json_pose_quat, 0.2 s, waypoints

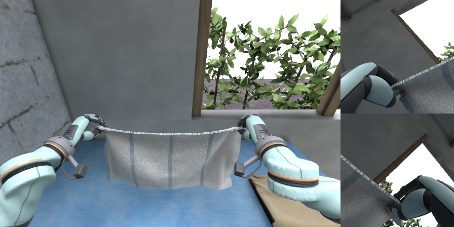R 518 -213 1233, 82 -1 -58, 58 0 82, 0, tips 16 33 104, 18 44 105, 3 38 105. L 520 206 1232, 77 -34 -53, -57 0 -82, 0, tips 13 -38 102, 18 -43 104, 7 -46 104. Base. Head 0 26. Camera 106 0 1501, 88 0 -47, 0 -100 0
{"right": {"position": [0.518, -0.213, 1.233], "rotation": [0.327, 0.629, 0.626, 0.324], "gripper": 0.000, "thumb": [0.016, 0.033, 0.104], "index": [0.018, 0.044, 0.105], "middle": [0.003, 0.038, 0.105]}, "left": {"position": [0.520, 0.206, 1.232], "rotation": [0.214, -0.561, 0.673, -0.433], "gripper": 0.000, "thumb": [0.013, -0.038, 0.102], "index": [0.018, -0.043, 0.104], "middle": [0.007, -0.046, 0.104]}, "base": [0.000, 0.000, 0.000], "head": [0.002, 0.449]}

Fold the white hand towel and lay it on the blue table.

{"right": {"position": [0.518, -0.214, 1.226], "thumb": [0.020, 0.072, 0.078], "index": [0.016, 0.019, 0.089], "middle": [0.005, 0.025, 0.096]}, "left": {"position": [0.520, 0.206, 1.225], "rotation": [0.213, -0.561, 0.673, -0.433], "thumb": [0.019, -0.070, 0.080], "index": [0.016, -0.019, 0.090], "middle": [0.004, -0.034, 0.098]}}
